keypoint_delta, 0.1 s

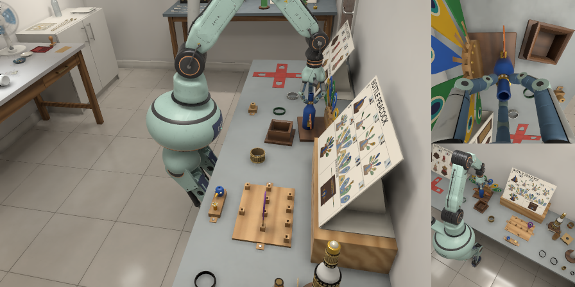R 343 714 1241, 0 100 -2, -79 1 61, 23, tips 0 -19 146, 17 10 146, -17 10 146. Base. Camera 1650, -4 59 81, 100 8 0

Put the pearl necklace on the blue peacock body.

R500502500488500509512499491t500512495i484492492m515491492
